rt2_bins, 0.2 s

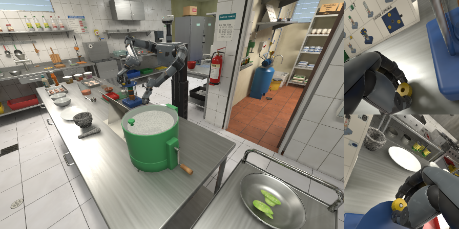R 641 -18 235, -1 0 -100, 91 -40 -1, 21, tips 17 28 123, 25 66 124, 6 66 124, -13 40 60. L 525 132 19, 0 0 -100, -91 -42 0, 21, tips 17 -29 123, 25 -68 125, 6 -65 123, -14 -43 57. Base. Camera 1234 1223 656, -60 -61 -51, -70 71 -3

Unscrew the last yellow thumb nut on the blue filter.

0 128 128 128 128 128 128 236 127 117 131 129 133 129 128 133 130 128 128 129 128 128 129 128 128 128 239 127 139 131 129 122 130 128 123 130 128 128 128 128 128 128
